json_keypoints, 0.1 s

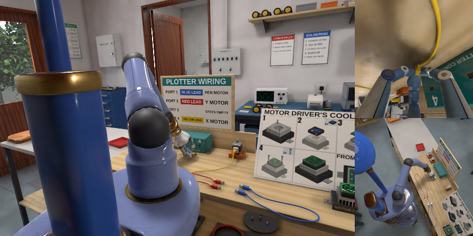R 579 152 17, 40 -32 -86, 92 14 38, 12, tips 0 -4 140, 9 16 144, 18 -10 95. Base. Camera -386 -362 485, 83 51 -24, 51 -86 -6
{"arm": {"points": [530.3, 190.2, 120.1, 563.7, 149.9, 10.9, 593.4, 154.5, 23.1], "thumb": [0.0, -4.3, 140.4], "index": [9.4, 15.5, 144.0], "middle": [17.6, -9.9, 94.9]}, "base": [0.0, 0.0, 0.000]}

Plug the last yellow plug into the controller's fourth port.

{"arm": {"points": [530.3, 190.2, 120.2, 569.4, 150.8, 13.3, 587.7, 153.6, 20.9], "thumb": [0.0, 11.7, 129.4], "index": [-2.1, -2.5, 134.1], "middle": [17.5, -9.8, 94.9]}, "base": [0.2, 0.1, 0.000]}
